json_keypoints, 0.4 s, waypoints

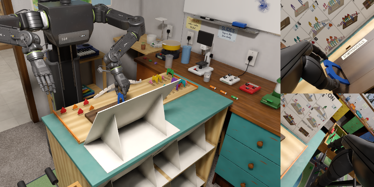R 518 -315 237, 0 0 -100, 100 0 0, 81, tips 13 -10 103, 18 89 104, 3 90 105, -11 90 102, -24 88 86. L 571 23 95, 0 1 -100, -100 0 0, 35, tips 13 -7 104, 13 -72 106, 5 -38 56, -8 -35 50, -18 -34 45. Base. Camera 1406 -574 721, -65 57 -51, 64 77 4
{"right": {"points": [518.0, -315.3, 357.1, 467.8, -315.0, 237.0, 568.4, -314.9, 237.2], "thumb": [12.5, -10.4, 103.3], "index": [17.7, 89.0, 104.3], "middle": [3.3, 89.6, 105.3], "ring": [-10.5, 89.9, 102.2], "little": [-23.7, 87.9, 85.8]}, "left": {"points": [570.9, 22.3, 215.0, 544.1, 23.0, 94.9, 598.9, 23.1, 95.2], "thumb": [12.9, -7.2, 104.4], "index": [12.6, -71.6, 105.5], "middle": [4.9, -37.6, 55.8], "ring": [-8.2, -35.5, 49.5], "little": [-18.3, -33.9, 44.7]}, "base": [0.0, 0.0, 0.000]}

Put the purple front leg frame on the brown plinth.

{"right": {"points": [517.8, -315.3, 357.1, 467.7, -315.0, 237.0, 568.3, -314.9, 237.2], "thumb": [12.5, -10.3, 103.3]}, "left": {"points": [571.2, 37.8, 241.2, 535.7, 38.5, 121.0, 607.8, 38.5, 121.3], "thumb": [12.8, 5.8, 104.4], "index": [12.6, -84.3, 105.5], "middle": [4.9, -36.6, 59.8], "ring": [-8.2, -34.0, 52.6], "little": [-18.3, -33.9, 47.3]}, "base": [0.1, -0.2, 0.000]}
